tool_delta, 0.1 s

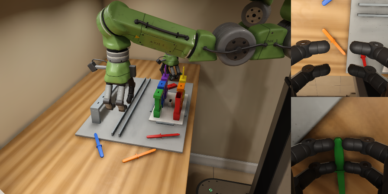R 135 551 1188, 3 100 2, -57 0 82, 8, tips 18 -13 130, 18 11 130, -18 13 130, -18 -12 130. L -75 370 602, 0 100 0, 24 0 97, 24, tips 18 20 131, 18 -20 130, -18 -20 130, -18 20 131. Base. Camera 549, 0 49 87, 100 0 0

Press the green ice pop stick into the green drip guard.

R501500496500500498492t500504498i500492495m500491495r500510494 L500500500500500500501t500500500i500499500m500499500r500501499 B500500500
